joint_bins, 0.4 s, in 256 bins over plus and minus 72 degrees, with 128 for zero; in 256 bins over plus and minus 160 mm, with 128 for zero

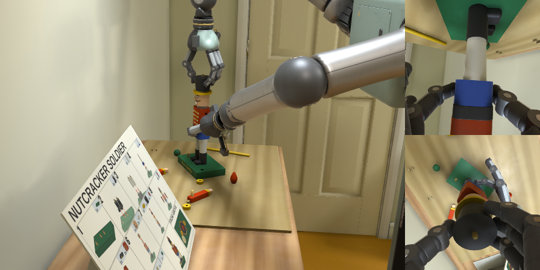R joints 128 31 -123 98 -74 30 3, 548 -199 296, 0 0 -100, -86 50 0, 41, tips 0 -28 145, 23 22 146, 0 31 147, -23 23 146. L joints 80 18 -111 95 -5 -11 -8, 546 -195 129, 29 -82 -50, 95 32 1, 33, tips 0 27 144, 23 -79 145, 0 -24 146, -23 -79 145. Torso joints 776. Base. Camera 668 1179 590, -8 -94 -32, -100 8 2

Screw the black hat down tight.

127 129 131 127 126 127 205 53 128 128 128 128 128 128 128 130 128 128 129 128 128 128 128 128 128 128 128 37 128 128 128 128 128 128 128 128 128 128 128 128 126 128 128 128
